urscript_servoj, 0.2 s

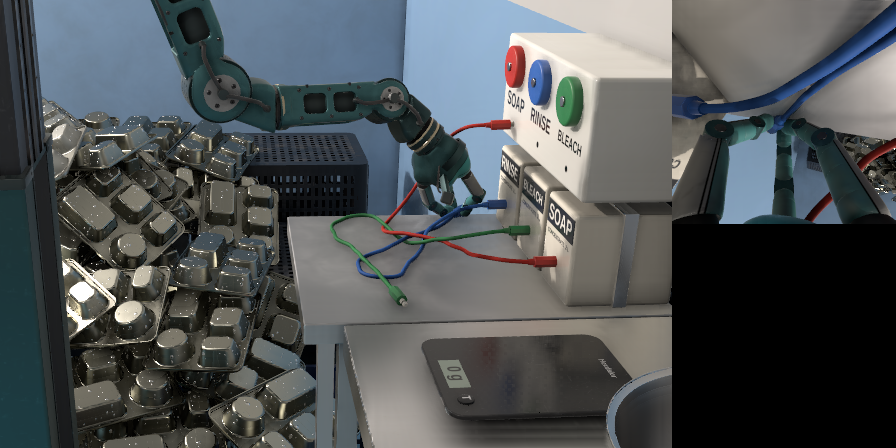R joints -11 13 78 -19 -43 -111, 577 120 916, 34 41 -84, -79 62 -1, 6, tips 0 -22 151, 4 3 153, -5 3 155. Torso joints 835. Base. Camera 176 -1273 1414, 14 93 -35, 99 -14 2
servoj([-0.1850, 0.2195, 1.3550, -0.3280, -0.7440, -1.9421])
rq_move(245)
set_thumb([0.000, -0.022, 0.151])
set_index([0.004, 0.003, 0.153])
set_middle([-0.005, 0.003, 0.155])
set_torso([0.835])
set_base([0.000, 0.000, 0.0000])

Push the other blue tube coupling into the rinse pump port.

servoj([-0.1878, 0.2232, 1.3420, -0.3366, -0.7415, -1.9362])
rq_move(195)
set_thumb([0.000, 0.005, 0.136])
set_index([-0.031, -0.018, 0.119])
set_middle([0.033, -0.019, 0.117])
